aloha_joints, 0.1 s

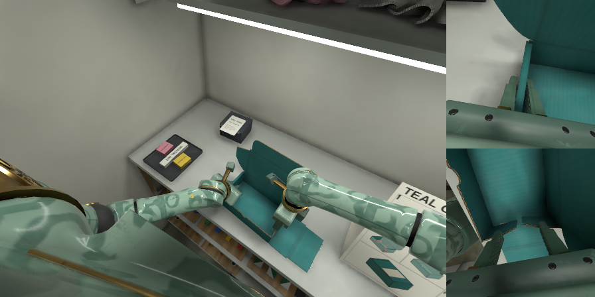R joints 64 8 -104 77 88 -79 19, 389 -5 923, 1 2 -100, 99 -17 1, 63. L joints 6 26 -40 92 8 -55 52, 438 194 878, 66 -5 -75, -20 -97 -12, 15. Torso joints 517. Base. Camera 85 38 1551, 56 32 -76, 50 -87 0
[0.106, 0.461, -0.703, 1.612, 0.138, -0.956, 0.913, 0.14, 1.121, 0.147, -1.815, 1.348, 1.537, -1.378, 0.332, 0.57, 0.517, 0.000, 0.000, 0.000]

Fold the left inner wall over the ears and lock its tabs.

[0.117, 0.439, -0.708, 1.546, 0.101, -0.925, 0.913, 0.28, 1.103, 0.138, -1.821, 1.321, 1.530, -1.365, 0.315, 0.58, 0.515, 0.000, 0.000, -0.001]
